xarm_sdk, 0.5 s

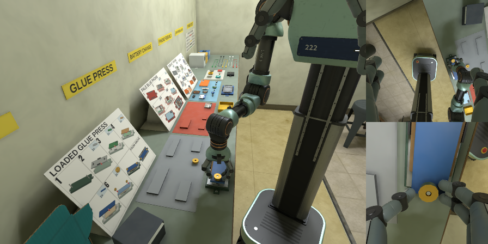R 434 -241 63, 0 0 -100, -58 81 0, 34, tips 0 -26 146, 12 25 146, -12 25 146. L 623 -15 591, 0 0 -100, 0 -100 0, 126, tips 0 75 145, 12 -74 147, -12 -74 147. Base. Camera 953 44 663, -65 -56 -51, -63 78 -5
right.set_servo_cartesian([434.3, -241.1, 62.8, 180.0, 0.0, -144.3])
right.set_gripper_position(230)
right.move_thumb(0.0, -26.2, 145.6)
right.move_index(11.5, 24.8, 146.2)
right.move_middle(-11.5, 25.3, 146.3)
left.set_servo_cartesian([622.8, -14.7, 590.5, -179.9, 0.1, 0.0])
left.set_gripper_position(850)
left.move_thumb(0.0, 75.2, 145.4)
left.move_index(11.5, -74.1, 146.5)
left.move_middle(-11.5, -74.1, 146.5)
base.move(0.0, 0.0, 0.0)

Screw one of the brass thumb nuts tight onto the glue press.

right.set_servo_cartesian([434.3, -240.0, 62.7, 179.8, 0.0, -102.6])
right.set_gripper_position(60)
right.move_thumb(0.0, -16.7, 144.0)
right.move_index(11.5, 17.3, 145.6)
right.move_middle(-11.5, 17.8, 145.7)
left.set_servo_cartesian([622.7, -14.6, 590.5, -179.9, 0.1, 0.0])
base.move(-0.2, 0.0, 0.0)
